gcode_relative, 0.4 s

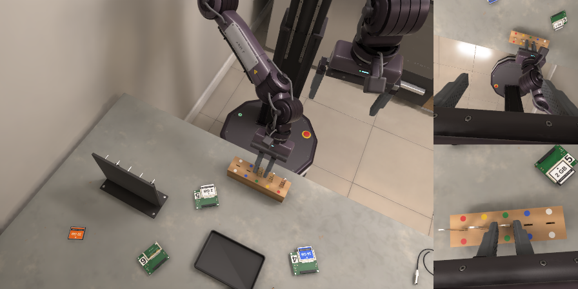R 520 13 71, 49 -8 -87, -16 -99 0, 22. L 505 123 446, 0 0 -100, 0 -100 0, 110. Base. Camera 968 9 962, -48 -15 -87, -33 94 2

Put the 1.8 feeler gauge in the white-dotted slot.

T1 G91 G1 X-18.3 Y3.7 Z17.4 A0.0 B0.0 C0.0 S29.8
